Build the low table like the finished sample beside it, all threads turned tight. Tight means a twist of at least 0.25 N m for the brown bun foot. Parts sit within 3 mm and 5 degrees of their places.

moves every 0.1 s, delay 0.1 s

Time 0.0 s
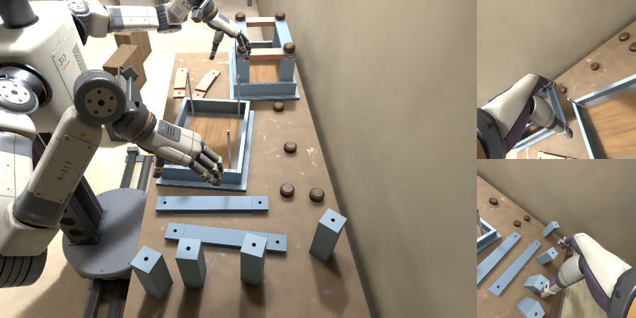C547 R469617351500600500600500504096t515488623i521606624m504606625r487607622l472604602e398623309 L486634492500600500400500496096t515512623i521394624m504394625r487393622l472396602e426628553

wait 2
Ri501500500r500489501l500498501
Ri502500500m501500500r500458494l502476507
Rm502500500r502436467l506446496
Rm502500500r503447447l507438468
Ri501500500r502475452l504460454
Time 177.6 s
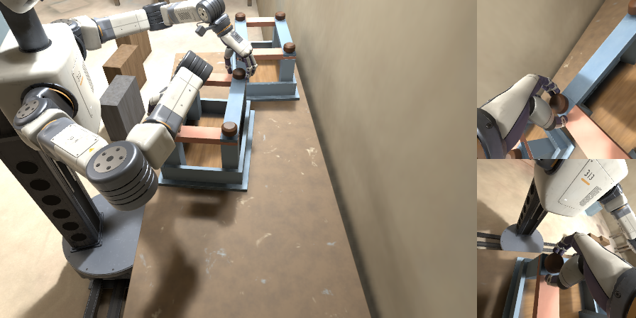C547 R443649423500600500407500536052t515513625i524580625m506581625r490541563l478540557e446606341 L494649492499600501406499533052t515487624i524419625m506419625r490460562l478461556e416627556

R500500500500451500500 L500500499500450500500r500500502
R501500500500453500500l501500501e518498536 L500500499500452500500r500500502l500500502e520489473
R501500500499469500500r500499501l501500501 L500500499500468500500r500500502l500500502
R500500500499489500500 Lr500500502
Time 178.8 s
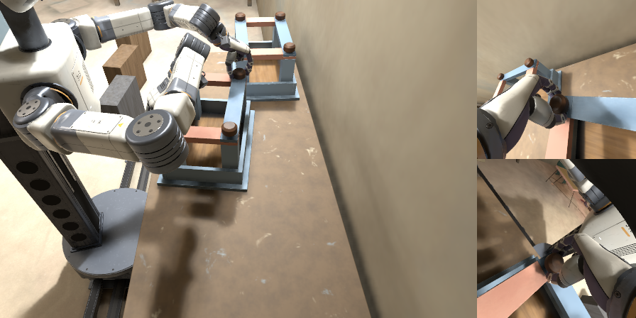C547 R443649423500600500410500457042t515518625i524576625m506576625r490540566l478539559e456604359 L494649492500600500411500454041t515482625i524425626m506426626r490460566l479461559e424622546

R500500500500516500500t500502500i500499500m500499500 L500500500500517500500r500500497
R500500500500529499500t501506499i500496499m500498499r500500498l501501499e489499478 L500500500500529500500t500488498i500506499m500506498r500500497l501499498
R501500500500541499500t501512498i499494498m500496498r500500497l501501497 L500500500500541500500l501500498
R500500500501546500500t501510498e478502463 L500500500500547500500m500506499r500500497l500500498
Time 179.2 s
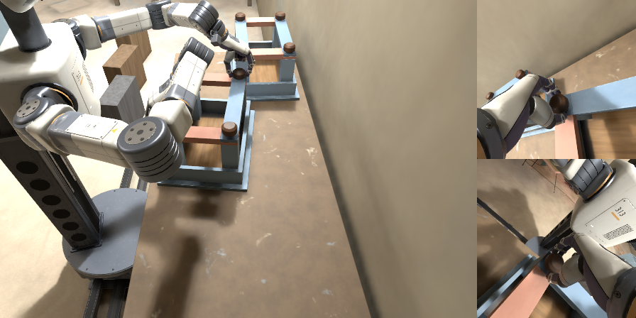C547 R443649423501600499401500488040t515519625i524575626m506575626r490540566l479539559e454605354 L494649492499600500401500485039t516480624i524425625m506426625r490460562l479460556e421623550

R500500500501548500500t501507499i499497500r500500497 L500500500500548500500r500500497l500500498
R500500500500548500500t501508499i499496500r500500497l500500498 L500500500499548500500
R500500499500548500500t501509499m500495499l501500498e469503463 L500500500499549500500r500499497l500499498
R500500499501548500500t500508499r500500497l501501498 L500500501500548499500t500490499l500499498
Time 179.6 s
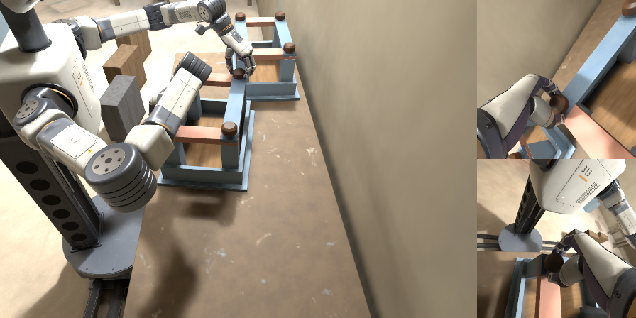C547 R443649423500600499417501556040t515520624i524575626m506575625r490540562l479540556e444606338 L494649492499600500415499553039t515480624i524426625m506426625r491460559l479460554e416628556

R500500500501548500500t500507499i500497499m500496499r500500497l500501498 L500500500500548499500t500489498
R500500500500548500500l500500498 L500500500500549500500r499499499l500499498
R500500500500547500500r500501497l500500498e470501477 L500500500500548500500t499493499i499504500m500504499
R500500500501547500500l500501498 L500500500500547500500r499499499
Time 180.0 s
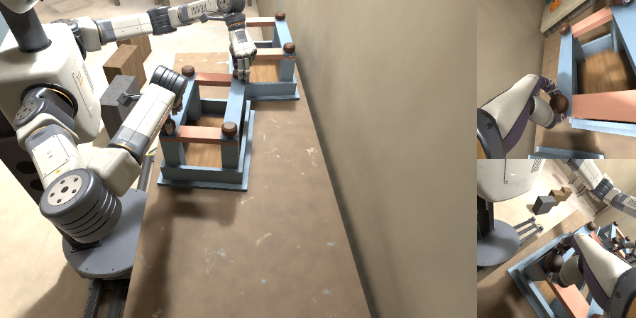C547 R443649423500600499474501596040t515520624i524575625m506575625r490540559l479540553e430608325 L494649492500600500471500596039t515480624i524425625m506426625r490459557l478459551e421629550

R500500500501545500500 L500500500500546500500r500498499
R500500500501531501500 L500500500500531500500
R500499501500513500500t502507499r499502499 L500500500500512499500t501491498i500505499m500505498r500499500
R500499501 L500500501501503499500t501488498
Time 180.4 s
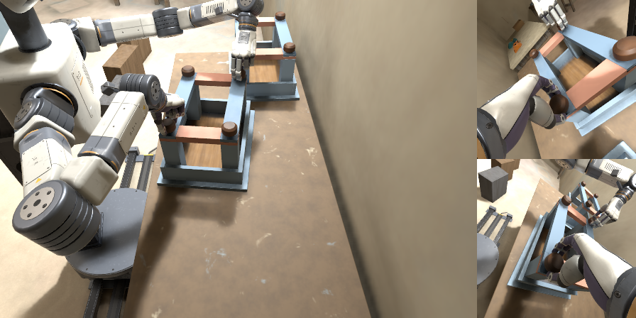C547 R443649423500600501526500597040t515520624i525575625m506575625r490541557l478541552e422609319 L494649492499600499523501597040t514481624i523426626m506426625r490457556l478458551e429625535

R500500501500500500500 Lt500491498i500503499m500503499
R500500500t502509499i499496500 Lt500491498i500504499m500504499
Rt502508499i499497500 L500500501500499500500t500493499i500503499m500503499
R500500500500495500500t501503500i500499500m500499500 L500500501500495500500t500497500i500501500m500501500
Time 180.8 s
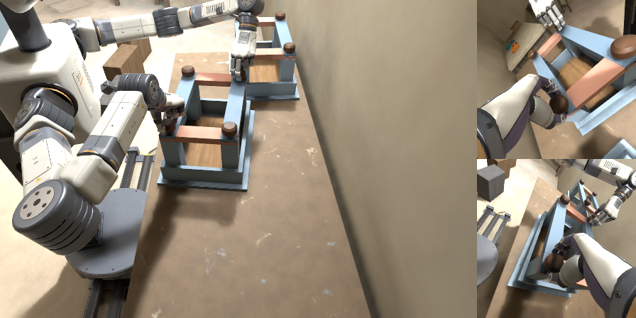C547 R443649423500600500527500596039t515520624i524574625m506574625r490542556l478541551e422609319 L494649492500600500524500597040t515481624i524426625m506426625r490457556l478458551e430624535

R500500500500489500500t500499500i500501500m500501500 L500500500500489500500t500501500i500499500m500499500
R500500500500476500500t499497500i500503500m500503500 L500500500500476500500t500503500i500497500m500498500e486507526
R500500500499462500500t499495500i500505500m500505500 L500500501500462500500t501505500i500495500m500496500
R500500501500454500500t499495500e523495516 L499500501500454500500t501505500i500495500m500495500r500502503l500501503
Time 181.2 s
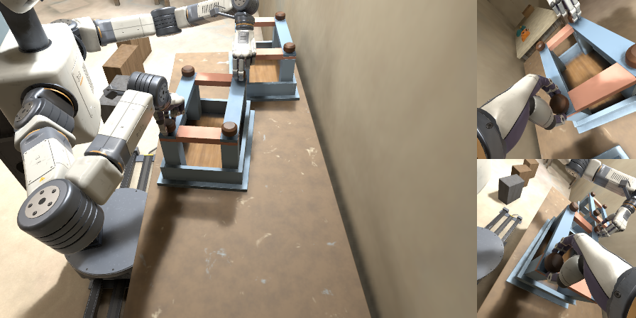C547 R443649423500600500501500600044t515518625i524576625m506576625r490542556l478541551e423609320 L494649492500600501498499600044t514483624i524424625m506424625r490457556l478458551e427626540

R500500501500451500500i500502500r500499502l500499501 L499500501499451500500m500496500r500503504
R501500500500450500500i500501500 L499500500499450500500t500501500i500499500r500502506l501502506
R501500500500451500500m500501500r500498506l500498505e533494531 L500501499499451500500r500500504l500501503
R501501500500450500500r500500504l500500504 L500500499500450500500r500500503
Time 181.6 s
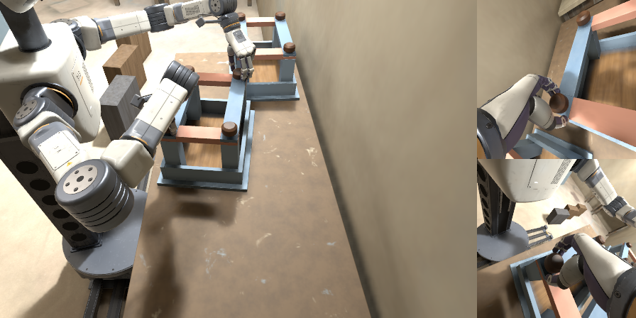C547 R443649423500600500435500576051t515514625i524580625m506580625r490541558l478541552e435607329 L494649492500600501433499574052t515487624i524420625m506419625r490460561l479460555e418628554

R500501500500450500500i499500500r500499503l501499503e531494536 L500499499500450500500r500500502l500500502
R500500501500451500500r500500502l501500502 L500499499500450500500r500500502
R500500501500451500500r500500502e526496539 L500500499500450500500r500500502
R500501500500450500500r500500502l500500502 L500500499500450500500r500500502l500500502
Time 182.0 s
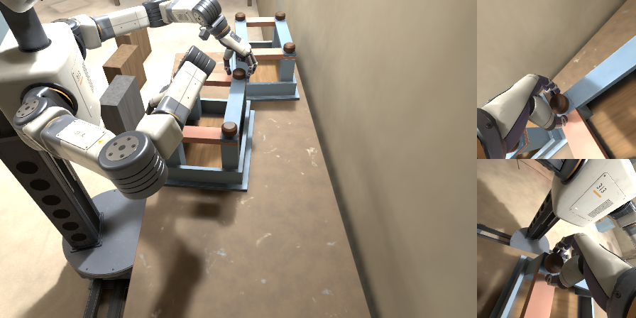C547 R443649423500600500401500512052t515513625i524580625m506580625r490541563l479539557e448605344 L494649492499600500400499510052t515486624i524420625m506419625r490459564l478460558e417624556

R501500500500452500500r500500502l500500502e518496536 L501500500500451500500
R500500500500466500500r500500502 L500500500500465500500
R500500500500485499500r500500502 L500499499500484500500r500500501l501500501
R500500500l501500501
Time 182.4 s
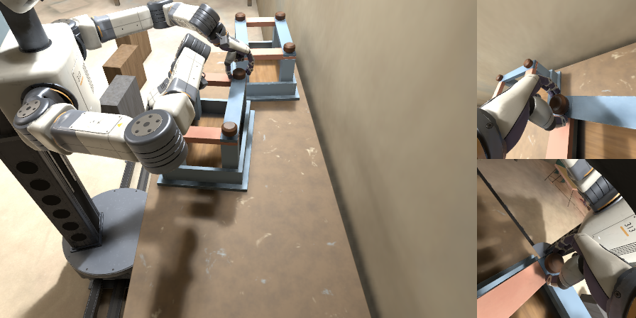C547 R443649423500600500410500456052t515513625i523580625m506580625r490541565l478539559e456604358 L494649492500600500412500453052t515486624i524420625m506419625r490460566l478460559e424621547

R500500500500500500500 L500500500
hold
Rt500503500i500498500m500498500 Lt500498500i500502500m500502500
Rt500508500i500491500m500491500 Lt500488500i500512500m500512500
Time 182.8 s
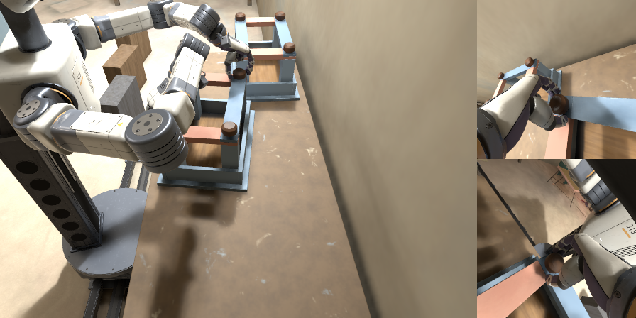C547 R443649423500600500411500455052t515513625i523580625m506580625r490541566l479539560e456604359 L494649491500600500412500453052t515486624i524420625m506419625r490460566l479461560e424620546

R500499500500501500500t500505500i500498500m500498500r500500499l500500499 L500501500
R500499500500502500500t500505500i500495500m500495500r500499500l500499500 L500501500500501500500t500496500i500501500m500501500r500500499
R500500500500503500500t500501500i500499500m500499500 L500501500500503500500t501493499i499501500m500501499r500500497l500500498
R500500500500508500500t500505499i500496499m500496499r500500499 L500501500500508500500t501489498i499503499m500503498
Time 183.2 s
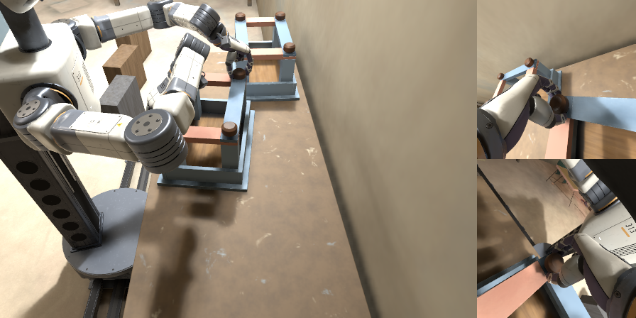C547 R443649423500600500410500457042t515519625i524575625m506576625r490540566l479539559e456604359 L494649491500600500411500454041t515481625i524425626m506425626r490460566l479461560e424620546

R500500500500515500500t501510498i500495499m500495498r500500497l501500498 L500500501500515500500r500500497l501500497
R500500500500526500500t501512498i499494499m500494498e491499482 L500500501500527500500t500488498i499507499m500506499r500500497
R500500501500538500500r500500497l501501497 L500500501500539500500m500506499r500500497l501500498
R500500500500546500500i499494499m500493499r500500497l501500497 L500500501500545500500r500500497l500500498
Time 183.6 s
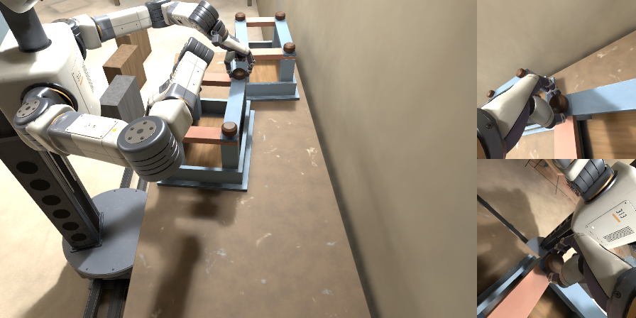C547 R443649423500600500401500485039t515520624i524574625m506575625r490540563l479539558e454604354 L494649492500600500402500482039t516480624i524426625m506426625r490460562l479460557e421622550

R500500500500548500500t501511498e475503461 L500501501500548500500t499488498i500506499r500500497l500500498
R500500500500548500500m500494499r500500497l500500498 L500501501500549500500
R500500500500548500500r500500497l500500498 L500500501499549500500t498489498r500499497l500499498
R501500500500548500500e468502466 L501501501499548500500
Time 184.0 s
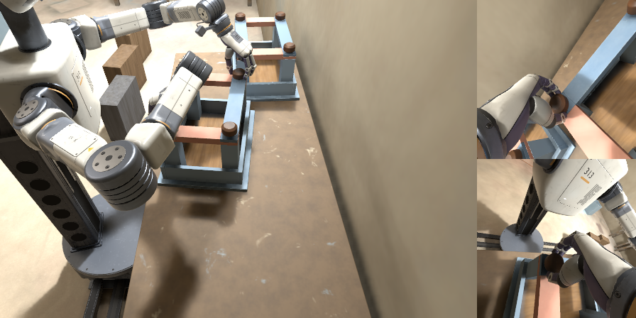C547 R443649423500600499415500553039t515520624i524574625m506574625r490540560l479539555e444605339 L494649492499600501413499550039t516479624i524426625m506425625r490460559l479460554e416626557

R501500500500548500500r500501497l500501498 L501501501499549500500
R500500500500548500500 L500500501500549500500r499499498l500499498
R500500500501547500500 L501501500500548500500
R500500500500547500500r500501499l500501499 L501501500500548500500
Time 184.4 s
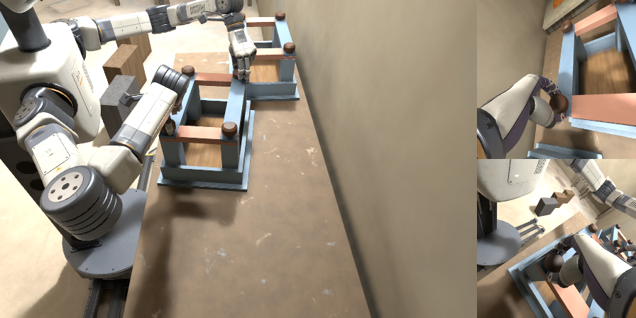C547 R443649423500600499471501596039t515520624i524574625m506574625r490541557l479540552e431607325 L494649492500600501467499594039t515479624i524425625m506425625r490459557l478459552e420628551

R500500500500546500500 L500500500500547500500r500498499
R501500501501535500500e487497493 L500500500500535501500
R501500500501517500500r499501499l500501499 L500500500500517501500
hold
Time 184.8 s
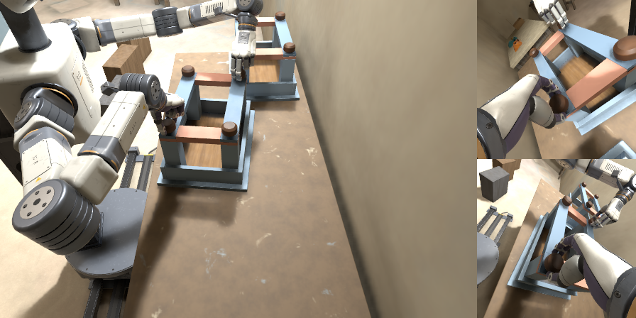C547 R443649423500600501526499597039t515520624i524574625m506574625r490541557l478541552e422608319 L494649492500600500523500597039t515480624i524426625m506425625r490457556l478459551e429625536

hold
R501500500500499500500t501511498r500501500 L500500500500498500500
R500500500500494500500t500505499i500498499m500497499 L500500500500494500500t500495499i500503499m500503499e496501508
R500500500499486500500t500499500i500501500m500501500r500499500 L500501500500487500500t500501500i500499500m500499500
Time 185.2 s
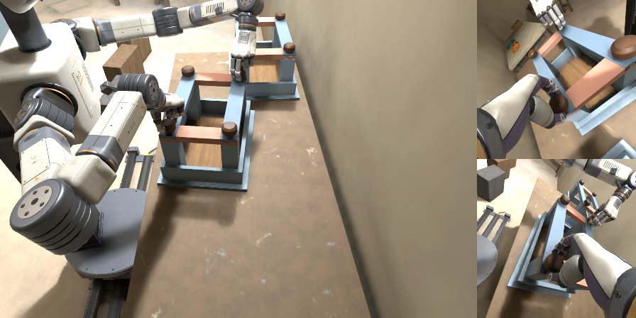C547 R443649423500600501526499597039t516520624i524574625m506574625r490542556l478542551e421608319 L494649492500600500522500598039t514480624i524426625m506425625r490457556l478459551e430624535

R501500500499472500500t499497500i500502500m500503500r500499500 L501501501500473500500t501502500i500497500m500498500
R501500500500460500500t499496500i500504500m500505500 L501500501500460500500t501504500i500495500m500496500e478509537
R501500501500454501500t499494500i500505500m500505500r500499502l501499502 L500500501500453500500t501506500i499494500m500494500r500502502l500501501
R500500501500451500500t500496500i500505500r500499503l500499503 L499500500500451500500m500496500r500501504l501503503
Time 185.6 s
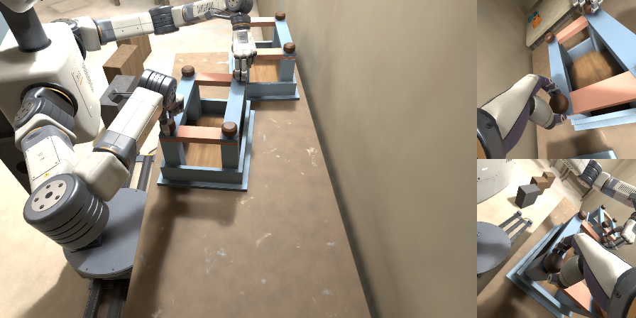C547 R443649423500600500481500598046t515516624i524577625m506578625r490542556l478542551e425608321 L494649492500600501477499597045t514483624i524422625m506422625r490457556l478459551e424627546

R500500500500450500500i500503500r500499507l501497504e533494528 L499500499499451499500i499498500r500502507l501502505
R500501500500451500500i500501500l501499505 L500500499499451499500r500501506l500501503
R501500501500450500500r500500505l500500503e533492536 L500499499499450500500m500501500r500501503l500500502
R501500501500451500500r500501503l500500503 L500500500499451500500r500500502l500500502
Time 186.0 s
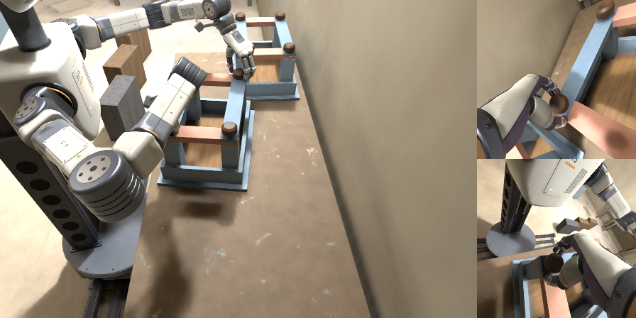C547 R443649423500600500420500560052t515513624i524581625m506581625r490540563l479539556e439606333 L494649492500600501418500558053t515487624i523419625m506419625r490459562l478461556e416626557

R500500500500451500500r500500502 L500500500500450500500r500500502
R500501500500451500500r500500502l501499502e525496539 L500499499500450500500
R500501500500451500500 L500499499500450500500r500500502l501500502
R500500500500453499500 L500500499500452500500
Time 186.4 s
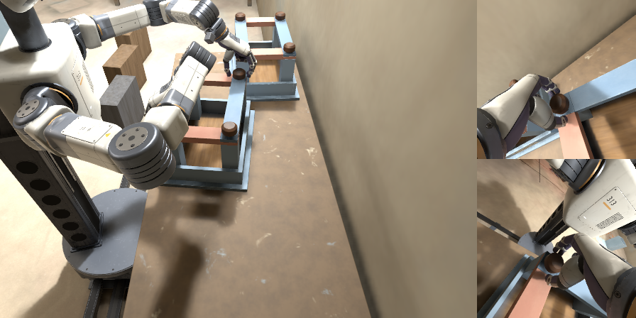C547 R443649424500600500400500490052t515513624i524581625m506581625r490540566l479539559e451604349 L494649492500600500401500488053t515487624i523419625m506420625r490459564l478461557e418621554

R500500500500469499500l500500501e510497523 L501500499500469500500
R500500500499488500500 L500500499501487500500r500501501l500500501
L499500500
L500500500500500501500
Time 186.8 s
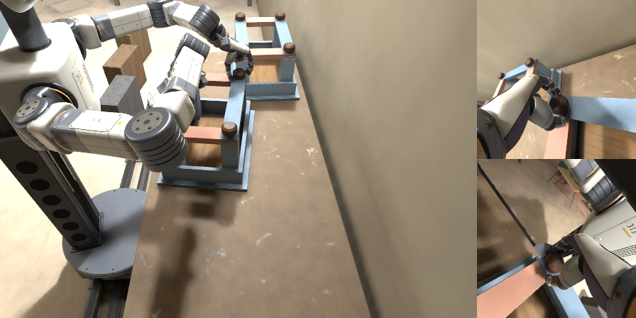C547 R443649424500600500411500455052t515513624i524581625m506581625r490540566l478539560e456603359 L494649492501600500412501452053t515487624i523419625m506420625r490460566l479461559e424619546

hold
hold
Rt500505500i500495500m500495500 Lt500495500i500505500m500505500
Rt500512500i500488500m500488500 L499500500500501500500t500488500i500512500m500512500
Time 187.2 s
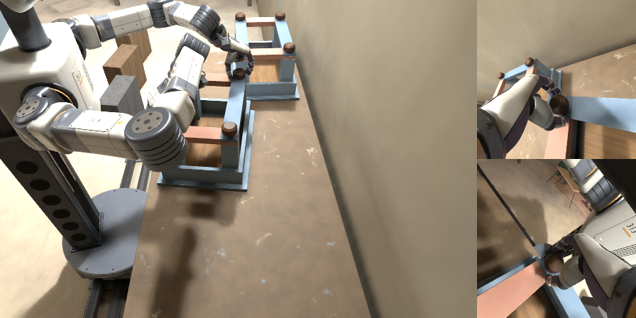C547 R443649424500600500411500455052t515513624i524581625m506580625r490540566l478539560e456603359 L494649492500600500412500453052t515487624i523419625m506420625r490460566l479461559e424619546

R500500500500502500500t500505500i500494500m500495500 L499500500500502500500i500512500
R501500500500504500500t500505499i499498500m500498499r500500499l501500499 L500500501500504500500t501496500i500501500m500502500r500500499
R501500500500510500500t500508498i499498499m500497498r500500497l501500498 L500500500500510500500t501494498i500501499m500502498r500500497l500499498
R500500500500518500500t501511498i499496499m500495498l501500497 L499500500500518500500t500489498i499503499m500503498l501500497
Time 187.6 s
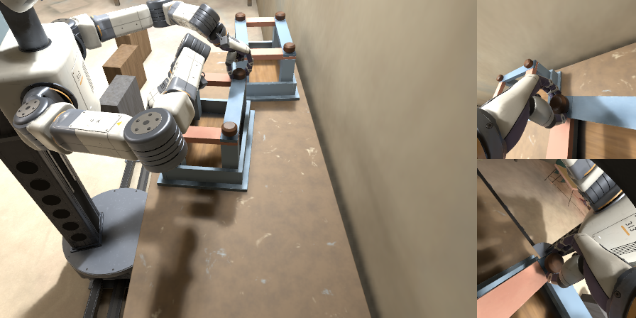C547 R443649423500600500409500459041t515519624i524575625m506576625r490540566l479539559e456603358 L494649492500600500410500457041t516482625i524425626m506426626r490460566l479461559e423619547

R500500500500531500500t501509499r500500497 L499500500500530500500t499490498r500500497e486503519
R500500500500541500500t501510499i499494500m500493499r500500497l501500497e483501468 L500500500500541500500t499489498i499506499m500507498r500500497l501499498
R500500500500547500500r500500497 L500500500500547500500r500500497l501500498
R500500500500548500500r500500497l501501498e475503463 L500500501499548500500r500500497l500500498
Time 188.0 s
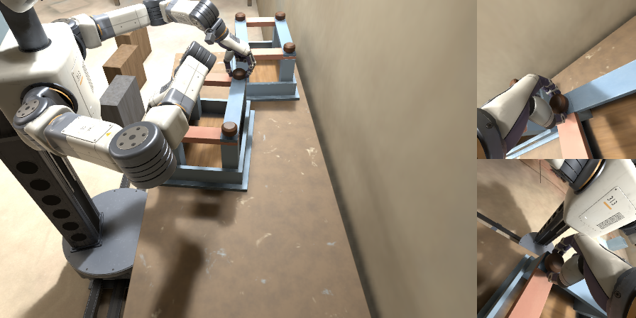C547 R443649423500600499400500508039t515521624i524575625m507575625r490540562l479539556e451604349 L494649492500600501400500504039t516480624i523425625m506426625r490460562l479460556e418621554

R500500500501548500500t501508499i499496499m499495499r500500497l500500498 L500500501499548500500r500500497l500500498
R500500500501547499500t501509498i499495499m499494498l500500498 L500500501500548500500
R500500500500548499500t500508499i500496499m499495499r500501497l500500498e467503466 L500500500500549500500r500499497l500499498
R500500500500548500500t500506499i500497500m500496499 L500500500499549500500
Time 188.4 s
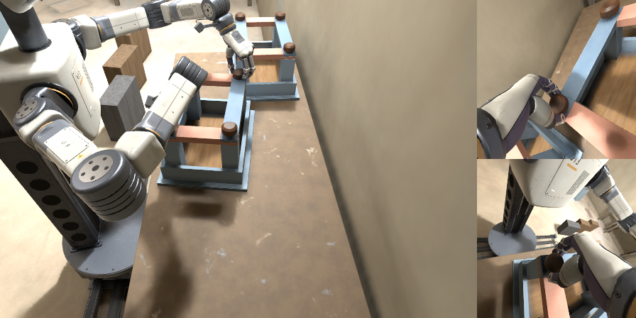C547 R443649423500600500429500571039t516520624i524574625m506575625r490540559l479539553e440606334 L494649492500600501427499568039t516480624i524425625m506426625r490460559l479460554e416626557

R500500500500548500500t500508499i500496499l500501499 L500500501499549500500
R500501500500547500500t500507499i499497500r499501499 L500500501500548500500t499490498r499499499l500499498
R500500500501548500500l500501499 L500500500501548500500
R500500501501545500500r500501499l500501500e481499488 L500500500501545500500
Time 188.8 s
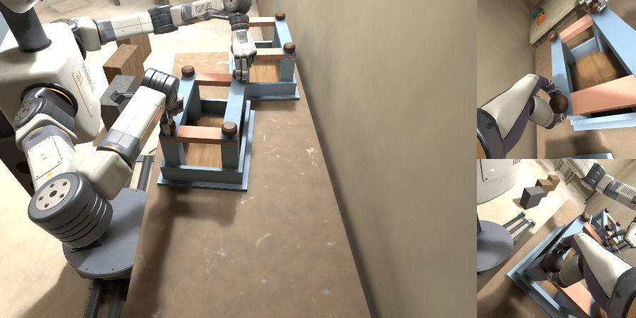C547 R443649423500600499492501600040t516520624i524574625m506575625r490541557l479540552e427608322 L494649492500600500489500599039t515479624i524425625m506425625r490459557l478459552e423627547

R500500501501529500500r500501499 L500500500500529500500r500498499
R501500501500511500500 L500500501500511500500
hold
Rt500509499i500497499l500501499
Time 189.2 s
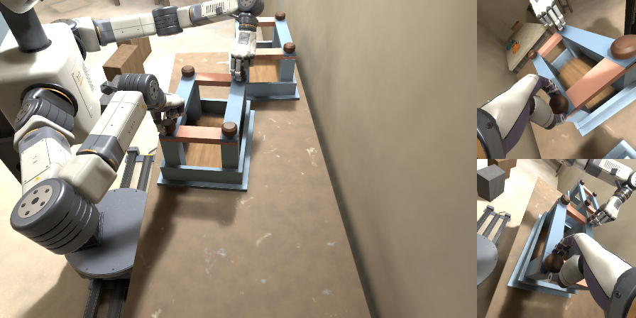C547 R443649423500600500527500596040t515519624i524574626m506574625r490542556l478541552e422608319 L494649492500600500524500597039t514480624i523426625m506426625r490457556l478459551e429624536

R500500500t500508499m500497499 Lt500491499i500504500m500505499
R500500500500495500500t500503500i500499500m500499500l501500500 L500500501500495500500t500497500i500502500m500502500
R501500500500488500500t500499500i500501500m500501500l500499501 L500500501500488500500t500501500i500499500m500499500
R501500500500474500500t500497500i500503500m500503500 L500500501500474500500t500503500i500497500m500497500e486508527
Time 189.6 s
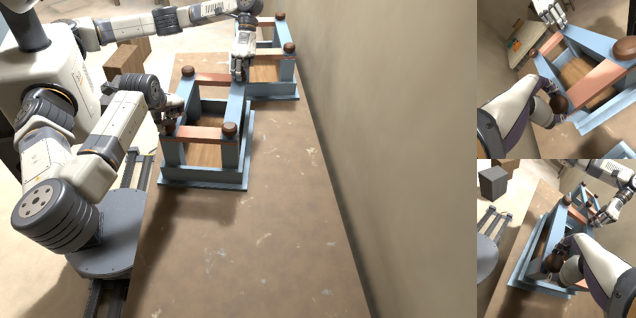C547 R443649423500600500522500598041t516519625i524574625m506574625r490542556l478541551e422608319 L494649492500600500519500598040t513481624i524426625m506426626r490457556l478459551e429624536

R500501500500461500500t499495500i500505500m500505500 L500500501500460500500t501505500i499495500m500495500
R500501501500453501500t499495500i499506500m500505500r500498503l501499503 L500500501500453500500
R500500501500451500500r500498506e530492523 L500500500500452499500r500501501l500501501e477501534
R501500500500450500500i500502500r500500505 L500500499500450499500i500499500r500500503l501502503
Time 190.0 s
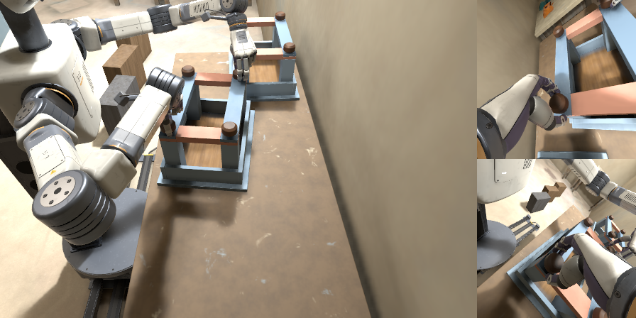C547 R443649423500600500465500594051t515514625i524580625m506580625r490541558l478540553e428608323 L494649492499600501462499592049t514485624i523421625m506421626r490457556l478459551e422627549

R501500500500451500500r500500503l501499505 L499500499499451500500t501501500r500501504l500502505
R500500500500451500500i500499500r500500502e533495535 L499500499499451500500i501499500r500500505
R500500501500451500500r500500502 L500500500499450500500r500502505l500500502
R500500501500450500500r500500502e529495539 L500500500500450500500r500500503l500499503
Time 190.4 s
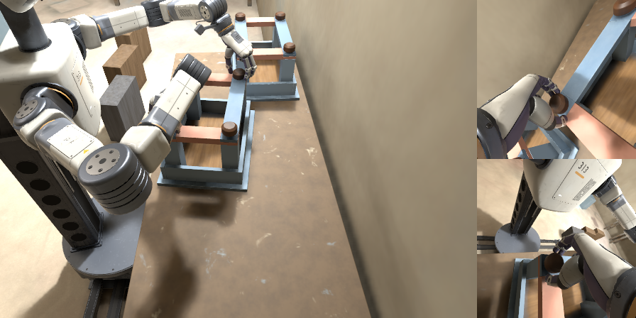C547 R443649423500600500411500546053t515513625i524581625m506580625r490541563l479539558e442605336 L494649492500600501410499543051t515486624i524420625m506420626r490458561l478461555e415624558

R500501500500450500500r500500502l500500501 L500500499500450500500r500500502
R501500500500450499500r500500502e522495539 L501499499500450500500r500500502
R501500500500452499500 L501499499500451500500l500500502
R500500500499468500500r500499501 L500500499500466500500
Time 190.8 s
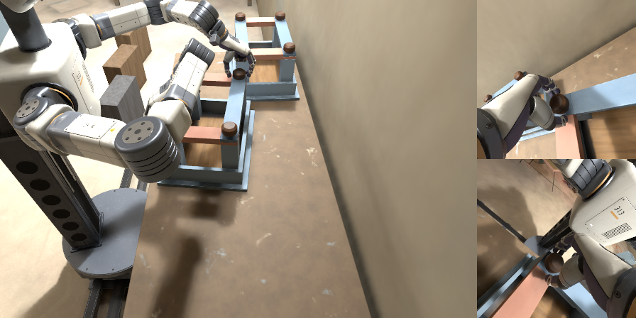C547 R443649424500600500403500474053t515513625i523580625m506580625r490541565l479539559e453604353 L494649492500600500404500472051t515486624i524420625m506420626r490459564l478460558e420619552

R500501500499487500500 Lr500501501
R500500500 Lr500501501l501501501
hold
Rt500504500i500497500m500496500 Lt500496500i500504500m500504500
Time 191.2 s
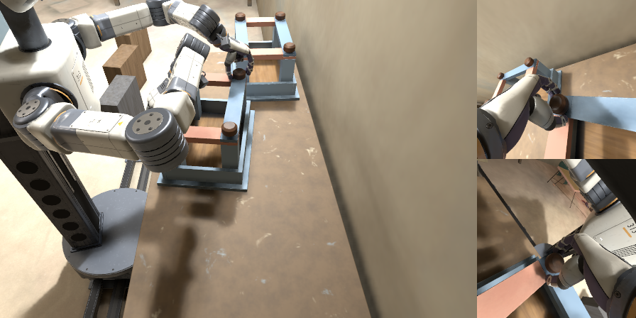C547 R443649423500600499411500455053t515513625i523580625m506580625r490540566l479539559e456604359 L494649492500600500412500453051t515486624i524420625m506420626r490460566l478461560e424618546

Rt500512500i500488500m500488500 Li500506500m500505500
L500499500t500494500i500503500m500503499r500500499l500500499
R499500500500502500500t500503500i500499500m500499500e498496498 L500499500500501500500t500493500i500505500m500505500r500499500l500500499
R500500501500504500500t501505498i500499499m500499498r500501498l500501498 L500500500500503500500t500496500i500505500m500505500l501500500
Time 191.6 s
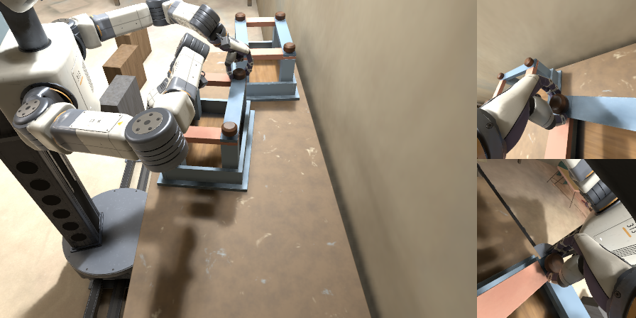C547 R443649423500600499411500455040t515519625i524574626m506574626r490540566l479539559e456604359 L494649491500600500412500453043t515482624i524424625m506424625r490460565l479461559e424618546

R501500501500509500500t501510498i499498499m500497498r500500497l501500497 L500500501500509500500t500501500i500502500m500501500r500500501l500500501
R501500500500515500500 L500501500500515500500t500497499l501500500e492500512
R500500499501528500500t501511498i499493499m500493499r500500497l501501497 L500501500500527500500t500491499i499503500m500501499r500500498l500500498
R499500499501540500500r500500497l501501498 L500500500500540500500t500487498i499505499m500504499r500500497
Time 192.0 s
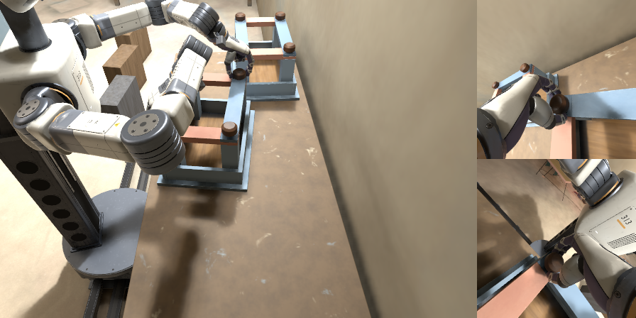C547 R443649424500600499404500472040t515520624i524575625m506575625r490540563l479539557e455603357 L494649492500600500405500469041t515481624i524425626m506425625r490460566l479461560e422618549

R499500500500546500500l500500498e479501465 L500500500500546500500l501500497
R500500500500548500500r500500497l500500498 L500500501500549500500i499507499m500507499r500500497
R500499500500548500500 L500500501499549500500r500500497l501500497
R500500499500548500500e470504464 L500500501499548500500
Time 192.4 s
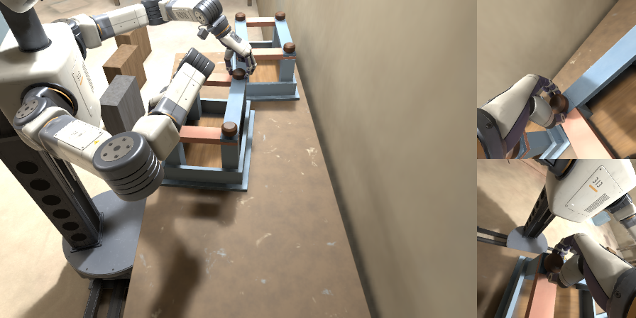C547 R443649424500600499408500539039t515520624i524574625m506574625r490540560l479540554e447604342 L494649492500600501407499536039t516480624i524425626m506425625r490460563l480461556e416622557

R500500499500548500500t502512498r500501498l500501498 L500500501500548500500r500500497l500500498
R500500500501548500500 L500500501500549500500t499489498m501506498l500500498
R500500500501548500500 L500500500500549500500
R499500500500548500500r499501499l500501499e469503476 L500500500500548500500r499499497l500499498
